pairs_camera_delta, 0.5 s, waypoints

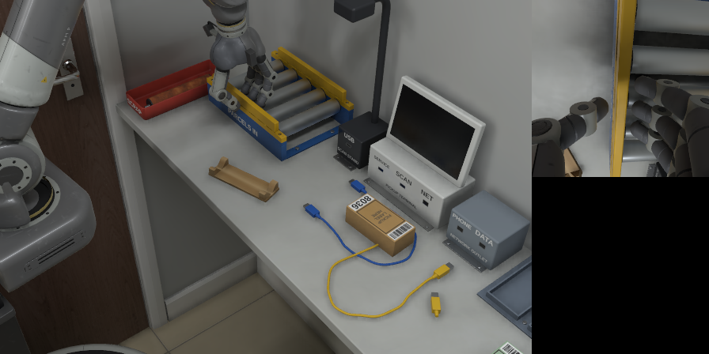R -48 -175 1549, 11 70 71, 79 -49 36, 27, tips 0 -26 175, 30 24 178, 0 24 178, -30 24 178. Camera 978, -2 -75 -66

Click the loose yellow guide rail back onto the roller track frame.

position x=-4 y=-37 z=-36 rotation rx=+3.7 ry=+3.4 rz=+1.1 grip=+7 thumb thumb_x=+0 thumb_y=-5 thumb_z=+0 index index_x=+0 index_y=+5 index_z=+0 middle middle_x=+0 middle_y=+5 middle_z=+0 ring ring_x=+0 ring_y=+5 ring_z=+0
